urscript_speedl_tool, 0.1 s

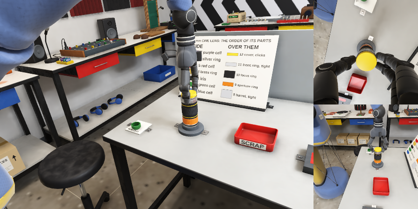R 78 317 730, -1 100 0, 29 0 96, 53, tips 0 -38 177, 15 38 178, -15 37 178. Camera 468, -5 43 90, 99 12 0

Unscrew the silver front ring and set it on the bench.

speedl(in_tool([-0.003, 0.002, -0.001, 0.00, 0.01, -0.10]), a=5)
rq_move(195)
set_thumb([0.000, 0.083, -0.029])
set_index([0.000, -0.065, -0.019])
set_middle([0.000, -0.051, -0.019])
